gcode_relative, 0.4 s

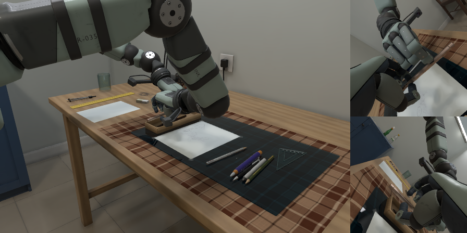R 512 -68 87, 8 53 -84, 0 85 53, 9, tips 14 24 90, 15 55 92, 6 37 61, -8 34 54. L 565 -78 83, 1 -31 -95, 4 95 -31, 0, tips 15 -29 90, 16 -44 92, 5 -37 53, -9 -36 47. Camera 80 -659 376, 60 71 -37, 77 -64 -1

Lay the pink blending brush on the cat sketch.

T1 G91 G1 X-2.9 Y-12.5 Z15.7 A0.0 B0.0 C0.0 S9.9
